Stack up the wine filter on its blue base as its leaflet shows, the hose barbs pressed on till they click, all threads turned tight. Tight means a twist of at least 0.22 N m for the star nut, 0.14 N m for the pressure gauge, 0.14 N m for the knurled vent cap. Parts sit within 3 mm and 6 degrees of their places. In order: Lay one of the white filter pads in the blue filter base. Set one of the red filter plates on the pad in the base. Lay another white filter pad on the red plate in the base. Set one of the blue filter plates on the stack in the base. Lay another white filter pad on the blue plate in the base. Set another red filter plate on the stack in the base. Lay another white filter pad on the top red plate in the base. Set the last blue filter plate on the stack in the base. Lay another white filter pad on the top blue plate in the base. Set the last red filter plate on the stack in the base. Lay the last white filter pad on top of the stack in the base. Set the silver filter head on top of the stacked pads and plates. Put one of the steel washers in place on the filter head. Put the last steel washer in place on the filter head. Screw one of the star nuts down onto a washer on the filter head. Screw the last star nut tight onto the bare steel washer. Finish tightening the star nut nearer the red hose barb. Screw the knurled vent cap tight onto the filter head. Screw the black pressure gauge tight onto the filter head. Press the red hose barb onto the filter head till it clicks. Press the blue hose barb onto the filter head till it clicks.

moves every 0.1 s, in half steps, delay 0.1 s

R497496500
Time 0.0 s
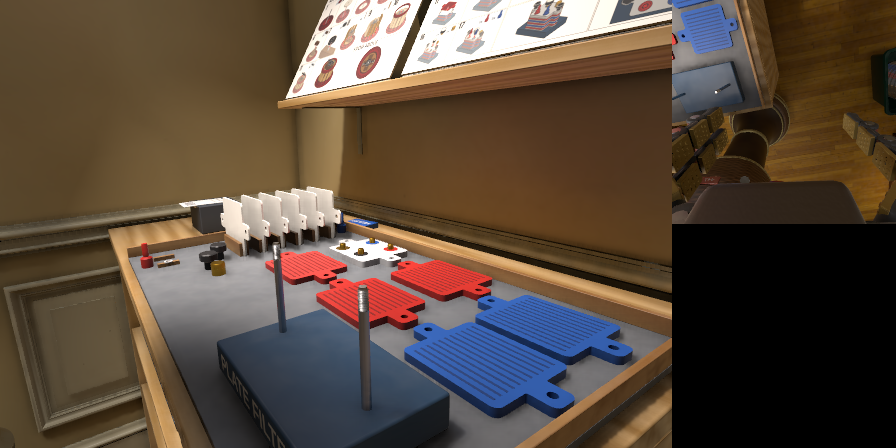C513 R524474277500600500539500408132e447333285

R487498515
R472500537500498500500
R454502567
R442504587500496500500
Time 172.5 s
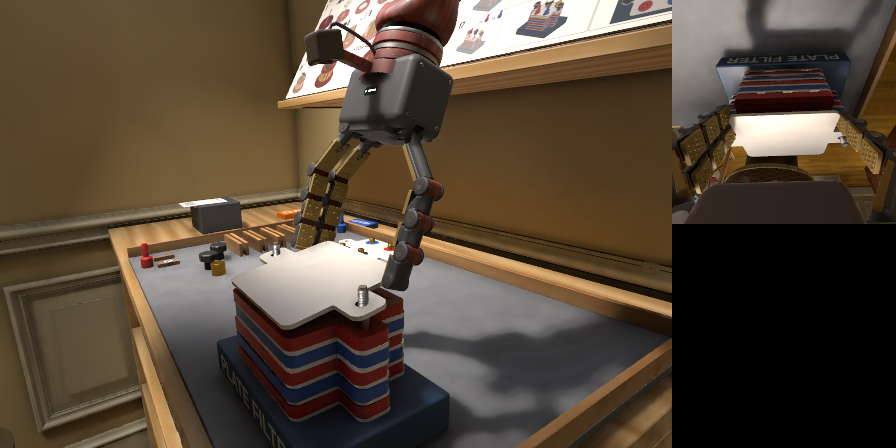C513 R503529337469593481553500415119e481371330

hold
hold
hold
hold
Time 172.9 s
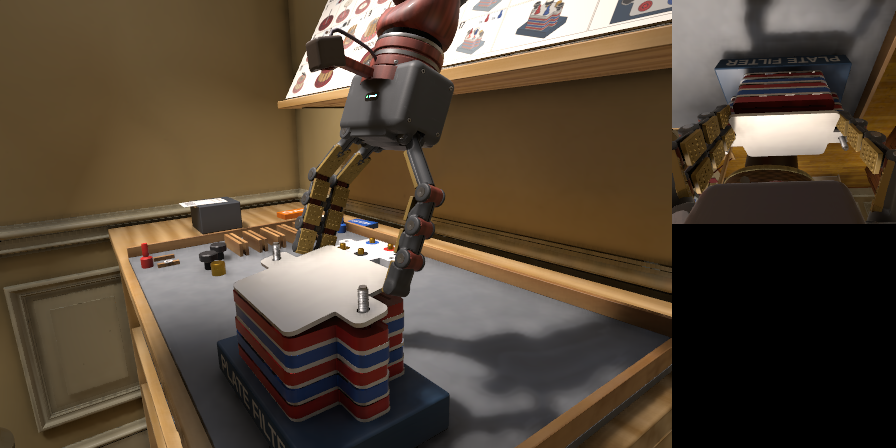C513 R504530337469593481553500415119e481372330

hold
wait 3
R499498499500500500513
hold
hold
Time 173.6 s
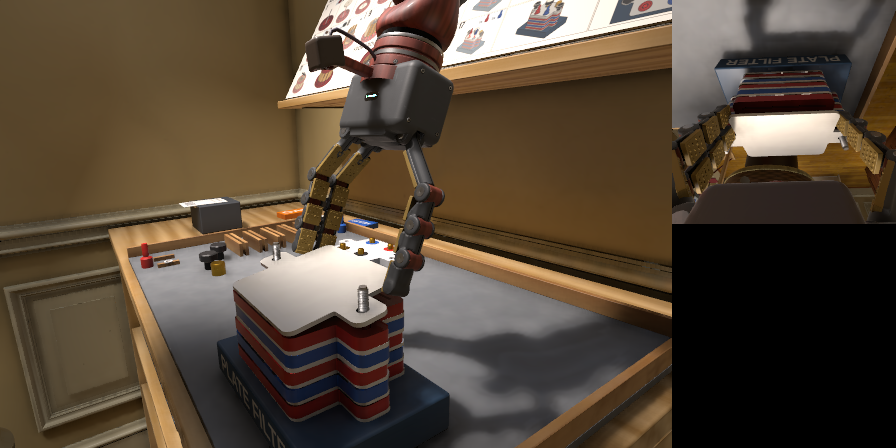C513 R504530337469593481553500415119e481372330

hold
hold
hold
hold
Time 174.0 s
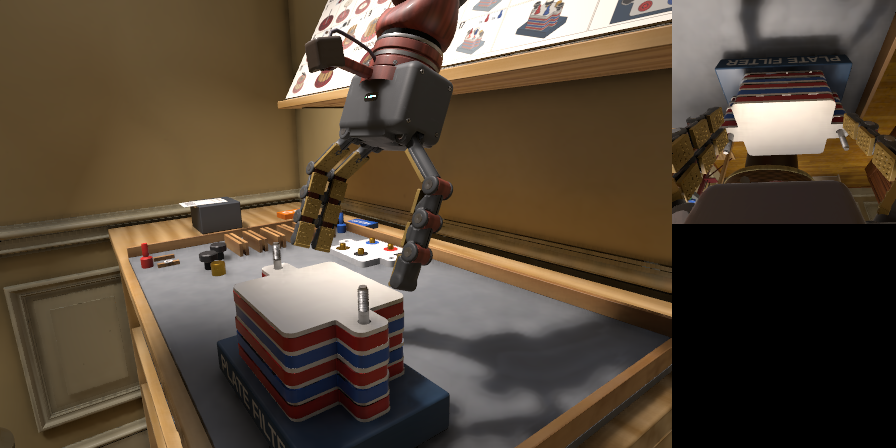C513 R504530337469593481553500415132e481372330

hold
R504476504501498499500
R509462514503492500500
R510474543514466502500
R501506571524438503500
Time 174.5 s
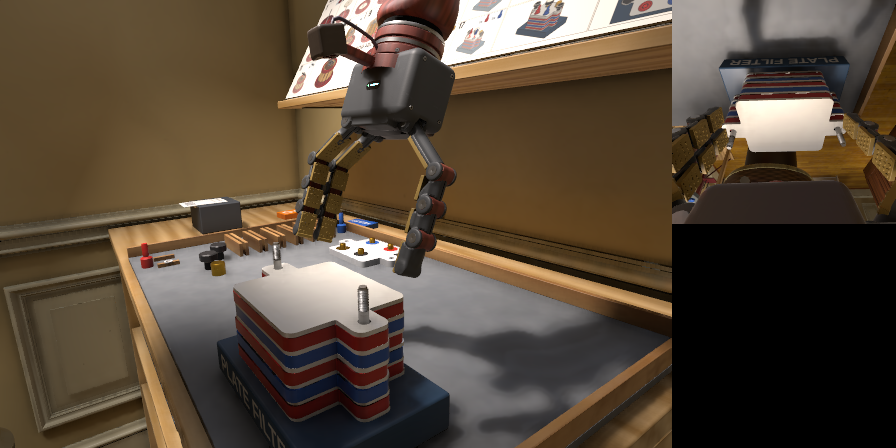C513 R505526339470593481557501418132e479369331

R500526594530420502500
R499532601531412504500
R499532601530410502500
R498532599530408500500
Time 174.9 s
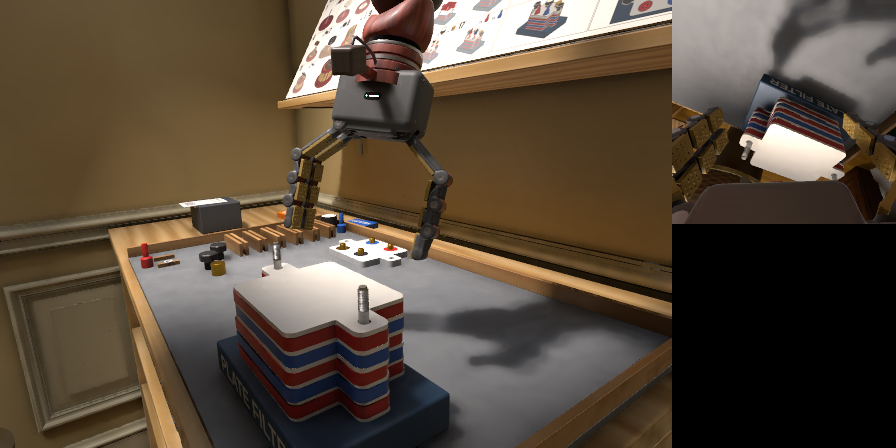C513 R506530356476596484589515456132e477373339

R498528599528408498500
R498526599527406497500
R501522602524406497500
R499522603521404494500
